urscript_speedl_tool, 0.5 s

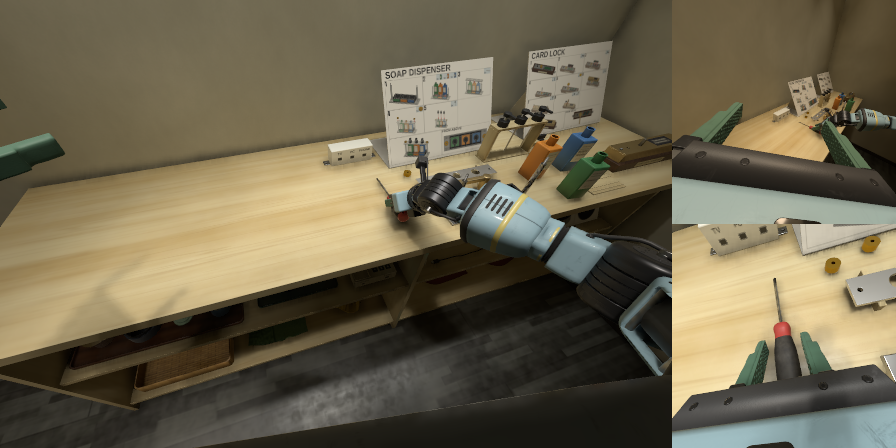R 177 517 553, -20 71 67, 96 -1 29, 46. L -327 129 252, 55 7 83, 82 14 -55, 110. Base. Head -7 48. Camera 549, 0 74 67, 100 0 0

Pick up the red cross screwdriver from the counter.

speedl(in_tool([-0.010, 0.001, 0.012, 0.00, 0.00, 0.00]), a=5) # right
rq_move(149) # right
speedl(in_tool([0.000, 0.000, 0.000, 0.00, 0.00, 0.00]), a=5) # left
rq_move(0) # left
set_base([0.000, 0.000, 0.000])
set_head([0.00, 0.00])
